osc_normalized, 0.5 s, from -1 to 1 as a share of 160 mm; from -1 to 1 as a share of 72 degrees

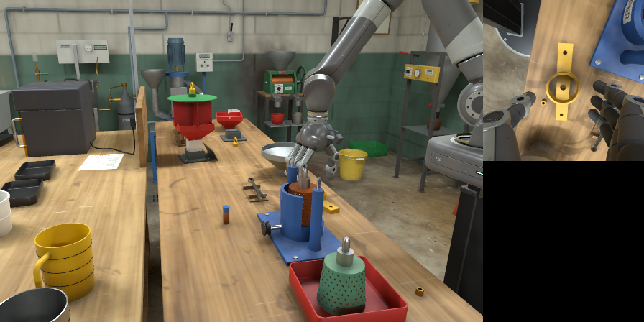R 365 -300 82, 0 1 -100, 99 11 0, 103, tips 0 -64 176, 30 62 178, 0 62 178, -30 62 178. Camera 982 648 486, -35 -89 -30, -93 37 0

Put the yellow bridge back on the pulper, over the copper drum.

[0.000, 0.000, -0.040, 0.000, 0.000, 0.000, -0.37, 0.000, 0.000, 0.000, 0.000, 0.000, 0.000, 0.000, 0.000, 0.000, 0.000, 0.000, 0.000]
